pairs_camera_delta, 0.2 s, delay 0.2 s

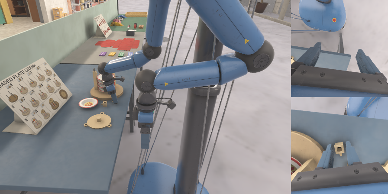R -197 16 1274, 21 82 54, 23 49 -84, 35. L 1 143 733, -1 87 50, -6 50 -86, 94. Base. Camera 681, 1 -87 -50

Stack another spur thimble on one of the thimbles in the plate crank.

R: position x=+0 y=+6 z=+3 rotation rx=+0.0 ry=-0.1 rz=+0.1 grip=-19 | L: position x=+0 y=+0 z=+0 | base forward=+0 left=+0 turn_left=+0.0
